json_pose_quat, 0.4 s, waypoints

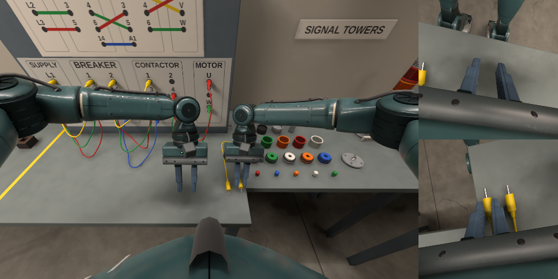R 399 -98 29, -49 3 -87, -3 100 5, 12. L 355 61 76, -49 1 -87, 1 100 1, 26. Base. Head 0 44. Camera 112 0 489, 72 0 -69, 0 -100 0
{"right": {"position": [0.399, -0.098, 0.029], "rotation": [0.254, 0.019, -0.967, -0.020], "gripper": 0.012}, "left": {"position": [0.355, 0.061, 0.076], "rotation": [0.254, -0.004, -0.967, -0.005], "gripper": 0.026}, "base": [0.000, 0.000, 0.000], "head": [0.000, 0.767]}

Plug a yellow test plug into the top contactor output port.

{"right": {"position": [0.403, -0.133, 0.054], "rotation": [0.255, 0.088, -0.935, -0.232], "gripper": 0.000}, "left": {"position": [0.355, 0.014, 0.063], "rotation": [0.254, 0.000, -0.967, -0.003]}}
